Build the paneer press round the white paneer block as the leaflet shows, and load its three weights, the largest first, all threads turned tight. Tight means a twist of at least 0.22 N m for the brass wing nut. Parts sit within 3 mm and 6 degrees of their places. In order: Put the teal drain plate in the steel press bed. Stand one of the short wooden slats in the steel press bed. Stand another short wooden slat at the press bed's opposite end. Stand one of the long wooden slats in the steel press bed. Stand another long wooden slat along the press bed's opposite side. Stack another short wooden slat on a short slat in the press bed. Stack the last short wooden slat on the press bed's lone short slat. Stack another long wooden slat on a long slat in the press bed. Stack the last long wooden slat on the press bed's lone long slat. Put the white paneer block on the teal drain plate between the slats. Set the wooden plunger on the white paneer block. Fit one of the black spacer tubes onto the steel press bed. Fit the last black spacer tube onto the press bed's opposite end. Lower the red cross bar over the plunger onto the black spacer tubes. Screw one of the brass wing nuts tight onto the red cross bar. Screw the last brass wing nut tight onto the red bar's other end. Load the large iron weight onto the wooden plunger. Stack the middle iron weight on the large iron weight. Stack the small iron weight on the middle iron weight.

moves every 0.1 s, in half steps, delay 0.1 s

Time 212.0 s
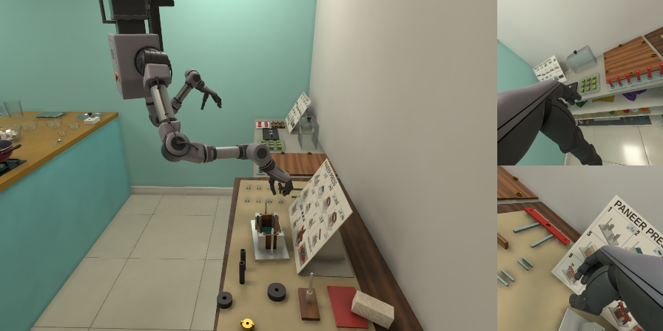C525 R533666542498600502600502507027t515526624i522568625m505567625r489540566l473538559e431610522 L442616719500600500411500455096t515512623i526395624m505394625r484394622l460398603e371621672

R513500605499506499500
R513500608499506499500
R512500607499504499500
R513502608499506499500
R513500608499506499500
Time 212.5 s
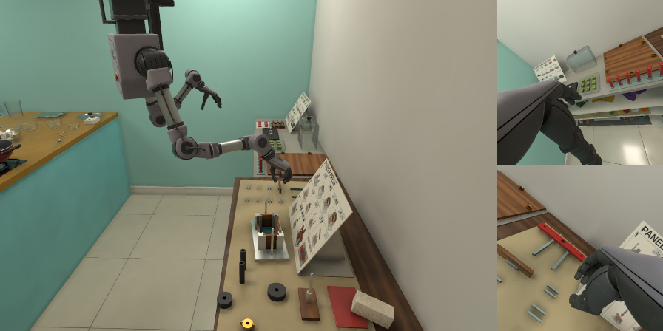C525 R536666567499600501600501502027t515526624i522568625m505567625r489540566l473538559e433617544 L442616719500600500411500455096t515512623i526395624m505394625r484394622l460398603e371621672

R513500608499506499500
R512508607500506500500
R512520598500506500500
R510542581499504499500
R507560554499502499500
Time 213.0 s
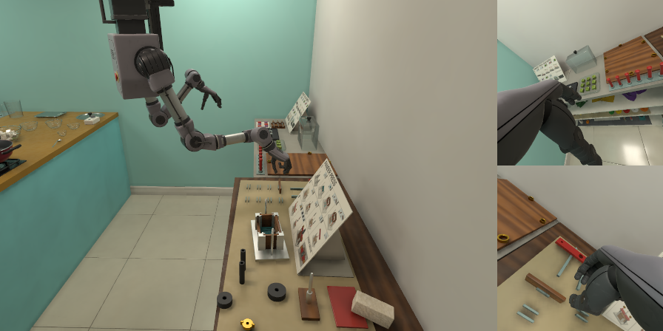C525 R539668595499600501600501496027t515526624i522568625m505567625r489540566l473538559e438616571 L442616719500600500411500455096t515512623i526395624m505394625r484394622l460398603e371621672

R502562528
R500546508
R500524500
hold
R501500499
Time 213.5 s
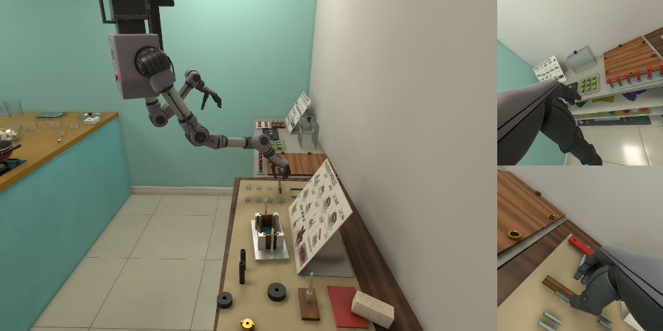C525 R540680602500600500600500495027t515526624i522568625m505567625r489540566l473538559e441614578 L442616719500600500411500455096t515512623i526395624m505394625r484394622l460398603e371621672

hold
R499504499
R501514504500502500500
R503526509
R501536510
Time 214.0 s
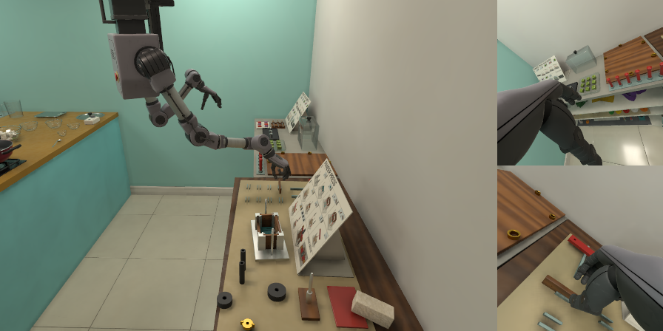C525 R540682603500600500600500494027t515526624i522568625m505567625r489540566l473538559e442613579 L442616719500600500411500455096t515512623i526395624m505394625r484394622l460398603e371621672

R500540506
R500536503
R500528500
R501516499
hold
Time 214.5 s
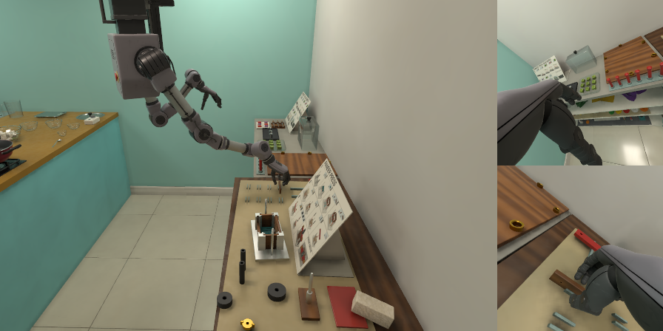C525 R540691604500600500600500494027t515526624i522568625m505567625r489540566l473538559e446611581 L442616719500600500411500455096t515512623i526395624m505394625r484394622l460398603e371621672

hold
hold
Rt500501500i500499500m500499500
Rt500504500i500496500m500495500
Ri500496500
Rt500504500i500495500m500495500
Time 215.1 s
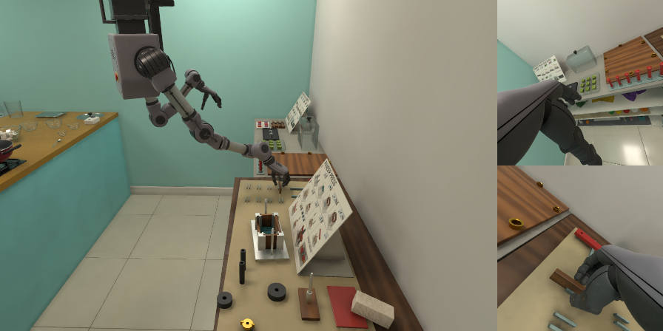C525 R541691604500600500600500494022t515528624i522565625m505564625r489540566l473538559e446611581 L442616719500600500411500455096t515512623i526395624m505394625r484394622l460398603e371621672

Rt500504500i500495500m500495500
Ri500495500m500495500
Rt500503500i500495500m500495500
Rt500503500i500495500m500495500
Rt500504500i500495500m500495500
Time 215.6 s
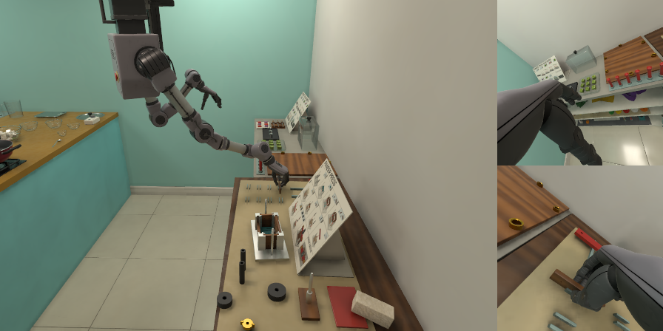C525 R541691604500600500600500494008t515533624i521557625m505556626r489540566l473538559e446611581 L442616719500600500411500455096t515512623i526395624m505394625r484394622l460398603e371621672

Rt500504500i500495500m500499500
Rt500501500i500499500m500498499
Rt501509497i500496498m500495497r500500499l500500499
Rt502517493i499491496m500490495r500500497l500500497
Rt503522491i499489495m500488494
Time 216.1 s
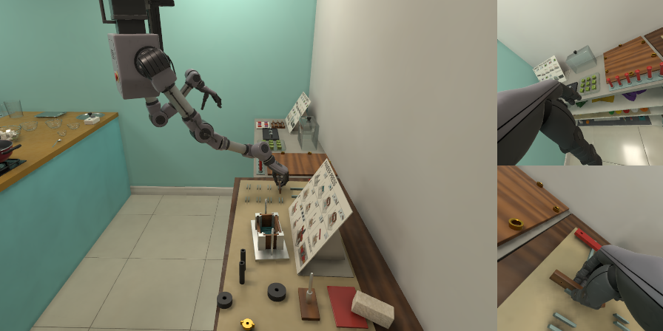C525 R541691604500600500600500494005t515535624i521555626m505555625r489540565l473538559e446611581 L442616719500600500411500455096t515512623i526395624m505394625r484394622l460398603e371621672

R500498500i499489495r500500497l500500498
R497484500i499488495m500488494r500500497l500500498
R497468500l500500498
R499462501r500500497l500500498
R500466500
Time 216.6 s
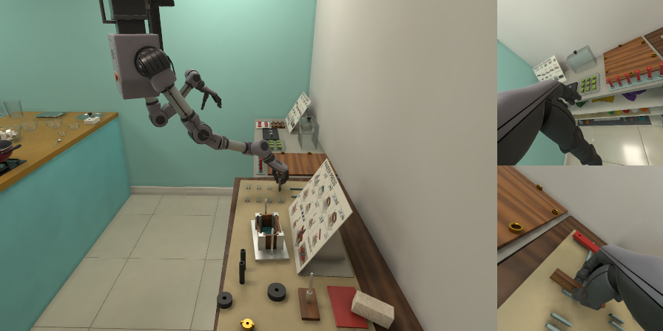C525 R540686604500600500600500494003t515536624i521555625m505554625r489540560l473538555e443613580 L442616719500600500411500455096t515512623i526395624m505394625r484394622l460398603e371621672

R501478499r500501497l500501498
hold
hold
Rr500501499l500501498
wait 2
Rr500501499
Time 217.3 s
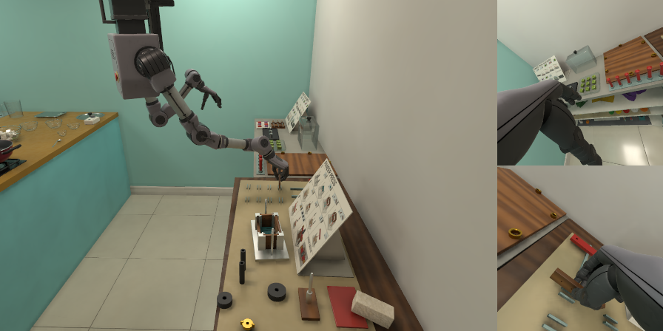C525 R541683604500600500600500494003t515536624i521555625m505554625r488542556l472540551e442613579 L442616719500600500411500455096t515512623i526395624m505394625r484394622l460398603e371621672

R501498501
hold
hold
hold
R486492494500496500500
R468480486500488500500
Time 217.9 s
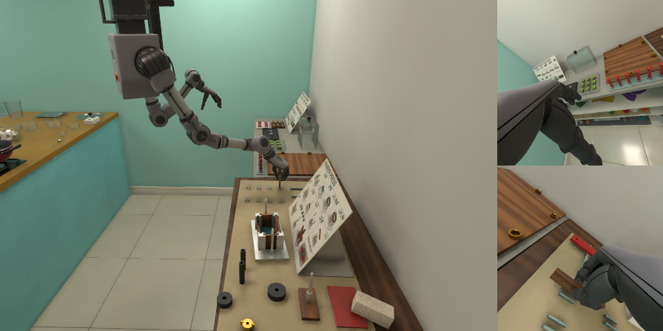C525 R540682603500600500600500495003t515536624i521555625m505554625r488543555l472540551e441614579 L442616719500600500411500455096t515512623i526395624m505394625r484394622l460398603e371621672

R447468476500480500500
R433456469500474500500
R422448466500470500500
R418446465500468500500
R422450466501468501500
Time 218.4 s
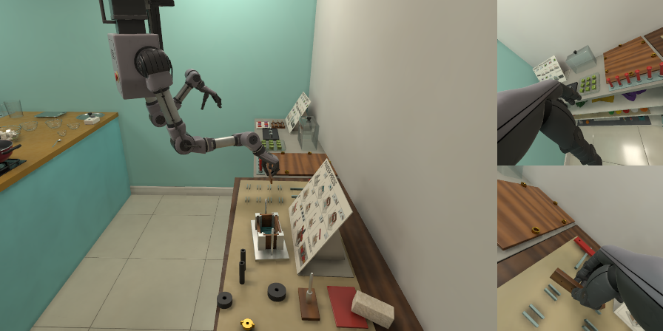C525 R525672597501600500599499515003t515536623i521555625m505554625r488543555l472540551e425620569 L442616719500600500411500455096t515512623i526395624m505394625r484394622l460398603e371620673

R427452469501470501500
R446464477500478503500
R462476486500486503500
R482486492
hold
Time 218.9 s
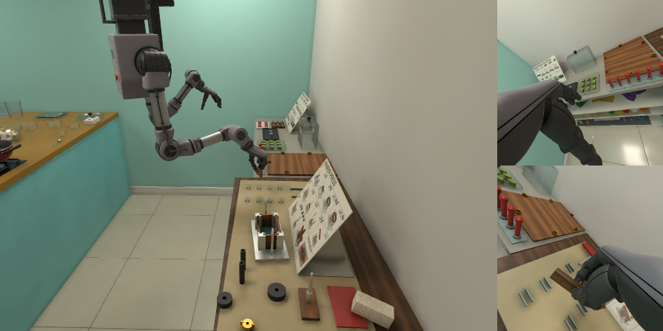C525 R510662591500600500594500535003t515536623i521555625m505554625r488543555l472540551e412623557 L442616719500600500411500455096t515512623i526395624m505394625r484394622l460398603e371621673

hold
hold
R500500500500498500500 B501498498
B504489492
R501500499500500500500 B508475484
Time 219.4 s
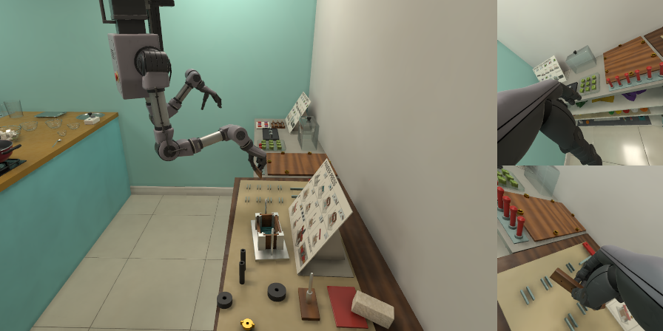C525 R510662589500600501594500535003t515536623i521555625m505554625r488543555l472540551e412622554 L443616718500600500410500456096t515512623i526395624m505394625r484394622l460398603e373621671

Rt501520493 B511461475
B514451469
B516444463
B517439460
B518437459
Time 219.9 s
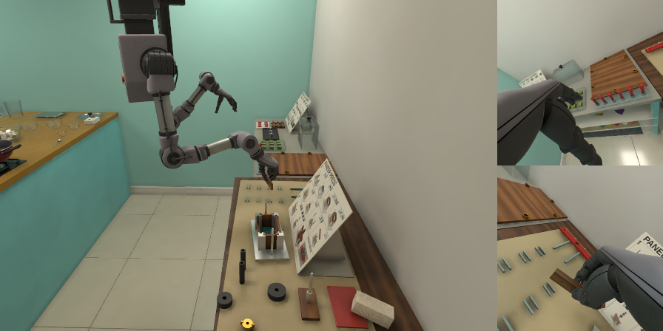C525 R524662558500600501597500525003t514536624i521555625m505555625r488543555l472540551e421622537 L470616692500600500406500465096t515512623i526395624m505394625r484394622l460398603e392621657

B517440462
B516445465
B513453469
B510464475
B507477484
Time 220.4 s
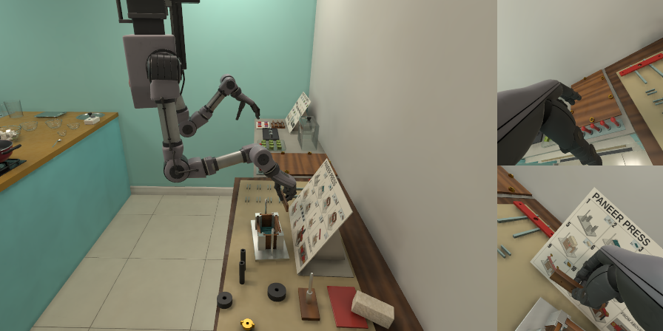C525 R537662512500600501599500511003t514536624i521555625m505555625r488543555l472540551e432622503 L502616653500600500402500478096t515512623i526395624m505394625r484394622l460398603e422620626

B503490493
hold
hold
hold
hold
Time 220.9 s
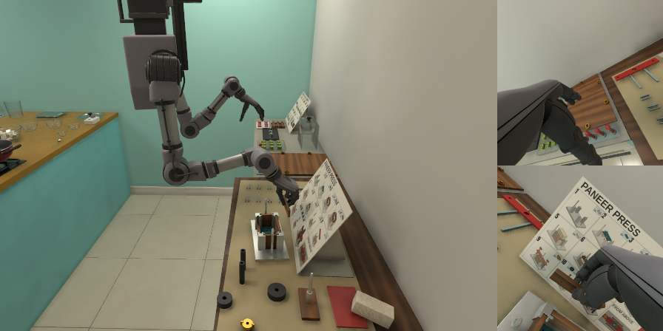C525 R537662509500600501599500510003t514536624i521555625m505555625r488543555l472540551e433622501 L504616651500600500402500479096t515512623i526395624m505394625r484394622l460398603e424621624

Rt503520492
hold
hold
R486500494
R469502485
